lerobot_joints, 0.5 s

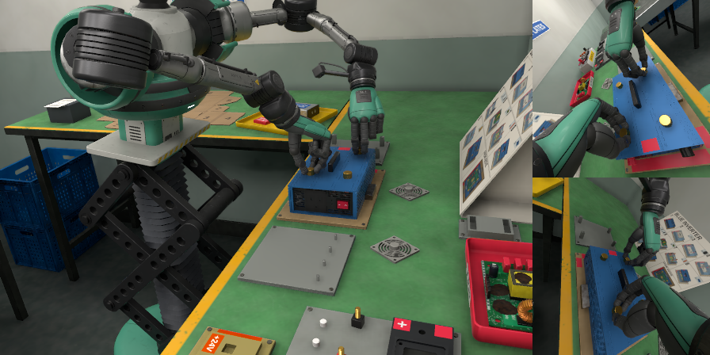R joints 115 48 -122 129 59 -38 46, 403 -42 90, 0 -1 -100, 65 76 0, 9, tips 16 35 123, 24 59 125, 6 59 125, -10 41 58, -21 41 52. L joints 103 51 -109 104 109 -42 -34, 484 99 89, 1 2 -100, -26 97 1, 9, tips 17 -35 124, 24 -59 125, 5 -59 125, -9 -40 59, -21 -39 54. Torso joints 243. Base. Camera 681 -938 492, -36 84 -41, 93 36 -8
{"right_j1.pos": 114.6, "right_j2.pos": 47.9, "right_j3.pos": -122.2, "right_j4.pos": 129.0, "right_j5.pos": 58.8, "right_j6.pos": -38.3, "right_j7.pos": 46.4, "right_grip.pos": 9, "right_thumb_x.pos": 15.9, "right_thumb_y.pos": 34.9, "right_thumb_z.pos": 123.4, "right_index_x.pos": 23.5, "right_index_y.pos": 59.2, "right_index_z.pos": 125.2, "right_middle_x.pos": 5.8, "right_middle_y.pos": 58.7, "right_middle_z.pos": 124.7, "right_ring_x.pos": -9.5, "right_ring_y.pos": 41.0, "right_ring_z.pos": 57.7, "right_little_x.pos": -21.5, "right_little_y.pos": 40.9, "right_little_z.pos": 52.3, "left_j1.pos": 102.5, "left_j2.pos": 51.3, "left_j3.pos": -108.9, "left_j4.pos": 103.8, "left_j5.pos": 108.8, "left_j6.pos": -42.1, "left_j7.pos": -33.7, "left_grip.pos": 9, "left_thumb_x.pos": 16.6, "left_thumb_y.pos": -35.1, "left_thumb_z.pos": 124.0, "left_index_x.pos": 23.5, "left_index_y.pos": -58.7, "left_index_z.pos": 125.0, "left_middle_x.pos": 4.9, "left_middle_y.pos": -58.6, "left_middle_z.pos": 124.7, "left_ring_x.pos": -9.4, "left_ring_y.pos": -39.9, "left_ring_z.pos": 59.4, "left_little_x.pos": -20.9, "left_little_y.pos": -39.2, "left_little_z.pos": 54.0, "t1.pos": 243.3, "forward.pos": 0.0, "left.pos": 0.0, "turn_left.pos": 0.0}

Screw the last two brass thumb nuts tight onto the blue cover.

{"right_j1.pos": 101.2, "right_j2.pos": 33.6, "right_j3.pos": -107.9, "right_j4.pos": 129.7, "right_j5.pos": 46.7, "right_j6.pos": -87.7, "right_j7.pos": 110.6, "right_grip.pos": 0, "right_thumb_x.pos": 16.2, "right_thumb_y.pos": 55.7, "right_thumb_z.pos": 114.5, "right_index_x.pos": 21.1, "right_index_y.pos": 46.3, "right_index_z.pos": 120.4, "right_middle_x.pos": 5.5, "right_middle_y.pos": 47.7, "right_middle_z.pos": 119.4, "right_ring_x.pos": -10.5, "right_ring_y.pos": 41.9, "right_ring_z.pos": 56.7, "right_little_x.pos": -21.8, "right_little_y.pos": 41.8, "right_little_z.pos": 50.6, "left_j1.pos": 93.7, "left_j2.pos": 33.1, "left_j3.pos": -97.3, "left_j4.pos": 74.8, "left_j5.pos": 126.1, "left_j6.pos": -83.0, "left_j7.pos": -96.8, "left_grip.pos": 0, "left_thumb_x.pos": 15.7, "left_thumb_y.pos": -58.5, "left_thumb_z.pos": 114.8, "left_index_x.pos": 21.2, "left_index_y.pos": -46.3, "left_index_z.pos": 119.9, "left_middle_x.pos": 5.1, "left_middle_y.pos": -47.1, "left_middle_z.pos": 119.1, "left_ring_x.pos": -10.4, "left_ring_y.pos": -41.7, "left_ring_z.pos": 56.7, "left_little_x.pos": -20.8, "left_little_y.pos": -40.1, "left_little_z.pos": 52.6, "t1.pos": 242.7, "forward.pos": -0.1, "left.pos": 0.0, "turn_left.pos": 0.0}
